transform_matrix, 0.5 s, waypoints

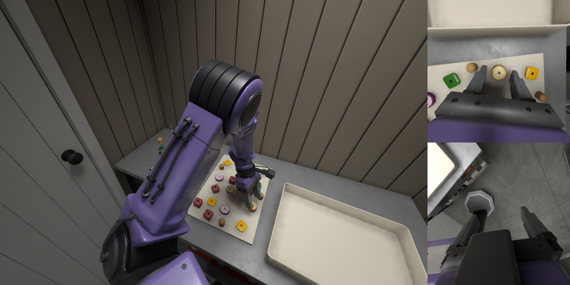R 374 -403 356, 0 0 -100, 0 -100 0, 94. L 446 295 65, 8 -36 -93, -98 -22 0, 51. Base. Head 55 36. Camera 101 72 620, 46 66 -59, 82 -58 0
right matrix: 1.000 0.000 0.001 0.374 0.000 -1.000 0.000 -0.403 0.001 0.000 -1.000 0.356; gripper: 0.094
left matrix: 0.206 -0.975 0.081 0.446 -0.905 -0.221 -0.364 0.295 0.373 0.002 -0.928 0.065; gripper: 0.051
base: 0.000 0.000 0.000
head: 0.957 0.632

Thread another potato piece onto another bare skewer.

right matrix: 1.000 0.000 0.001 0.374 0.000 -1.000 0.001 -0.403 0.001 -0.001 -1.000 0.356
left matrix: 0.205 -0.975 0.082 0.444 -0.904 -0.221 -0.365 0.294 0.374 0.000 -0.927 0.044
head: 0.955 0.631
